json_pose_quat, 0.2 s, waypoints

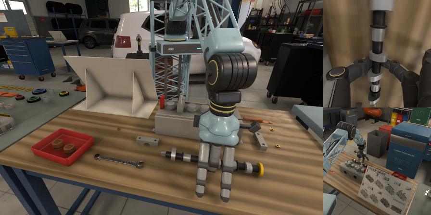R 904 -100 23, -1 0 -100, 92 -40 -1, 14, tips 0 -21 175, 30 110 169, 0 16 177, -30 114 166. Base. Camera 1221 -312 394, -87 16 -47, 18 98 0
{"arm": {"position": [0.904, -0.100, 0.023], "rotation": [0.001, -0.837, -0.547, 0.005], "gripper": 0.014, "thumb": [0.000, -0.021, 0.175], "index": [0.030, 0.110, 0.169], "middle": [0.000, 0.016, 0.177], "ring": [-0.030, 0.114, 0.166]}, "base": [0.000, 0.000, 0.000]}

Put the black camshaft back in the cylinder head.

{"arm": {"position": [0.904, -0.100, 0.055], "rotation": [0.001, -0.835, -0.550, 0.002], "gripper": 0.001, "thumb": [0.000, -0.002, 0.166], "index": [0.030, 0.108, 0.170], "middle": [0.000, -0.014, 0.162], "ring": [-0.030, 0.104, 0.173]}}
